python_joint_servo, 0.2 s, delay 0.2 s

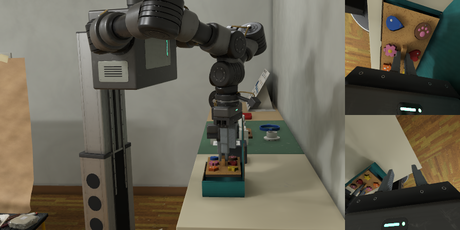R joints 100 41 -115 112 -70 0 -16, 479 -290 221, 0 1 -100, -7 -100 -1, 48. L joints 88 -9 -122 101 -59 -8 -56, 378 -16 106, 0 0 -100, 96 27 0, 11. Torso joints 861. Base. Camera 818 -1455 534, -40 90 -18, 92 39 -4
right.servo_j([1.743, 0.711, -2.004, 1.955, -1.219, 0.002, -0.285])
right.gripper.move(0.048)
left.servo_j([1.528, -0.161, -2.134, 1.759, -1.029, -0.139, -0.973])
left.gripper.move(0.011)
torso.move(0.861)
base.move(0.000, 0.000, 0.000)

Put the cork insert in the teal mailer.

right.servo_j([1.742, 0.710, -2.004, 1.957, -1.219, 0.001, -0.283])
left.servo_j([1.415, -0.152, -2.136, 1.646, -1.041, -0.192, -1.084])
left.gripper.move(0.000)
